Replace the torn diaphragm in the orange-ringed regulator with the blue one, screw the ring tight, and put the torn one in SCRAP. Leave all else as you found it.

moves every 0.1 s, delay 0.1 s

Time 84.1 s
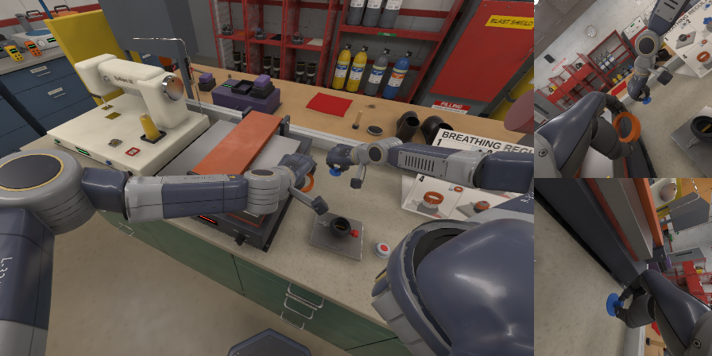C547 R568637388525590537417500556000t515536623i516559625m507544563r490541557l479541552e612555298 L528610350523591534453541422052t514488624i524421625m506420626r490457556l478458551e428556295 E478547

R501491463500498500500e508483475
R500493470r499501499e505490481
R500495478500499500500e504494485
R500497488
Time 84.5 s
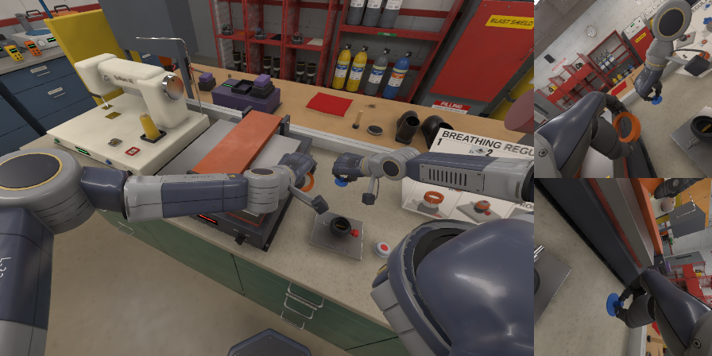C547 R569633373524590538416500554001t515536623i516559625m507545563r490542556l478542551e616546287 L528609350523591534453541422052t514488624i524421625m506420626r490457556l478458551e428556295 E478547

Lt503480497i498509499m501511497
R498499499499500500500
hold
hold
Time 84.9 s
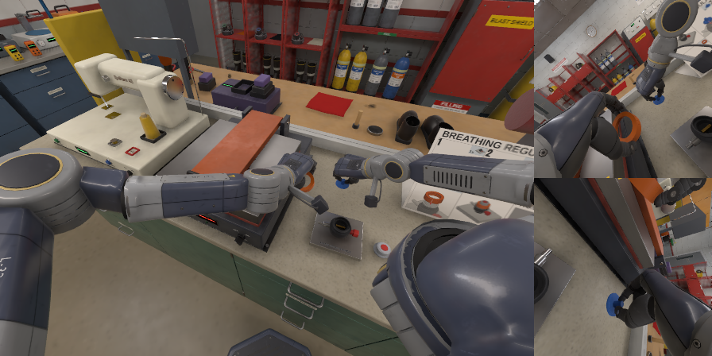C547 R569633371524590537415500553001t515536623i516559625m507545563r489542556l478542551e616545285 L528609350523591534453541422052t516488624i524421625m507421626r490457556l478458551e428556295 E478547

hold
L499499498t500480497
R497499499 L497499499 B500500499
R495499500500499500500 L496499499500499500500 B500500497
R494499500 L495499499 B500499495
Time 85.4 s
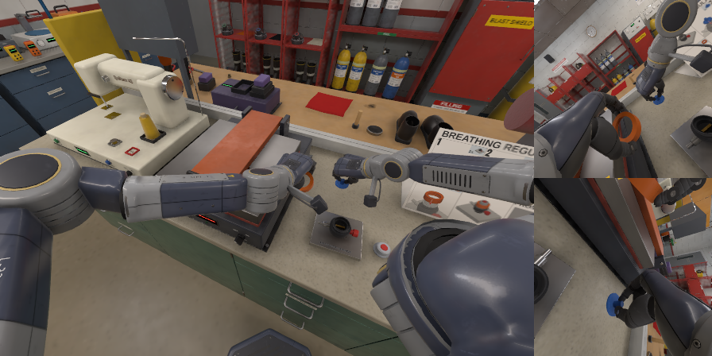C547 R568633372523590537415500553001t515536623i516559625m507545563r489542556l478542551e616545286 L527609350523591534453541422052t516489624i523421625m507421626r490457556l478458551e428556295 E478547

R493499501501499500500 L494499499500499500500 B500499495
R492499501 L493499500500499500500 B499499494
R491499501500498500500 L492499500500498500500 B499499493
R489499501 L491499499 B500499491
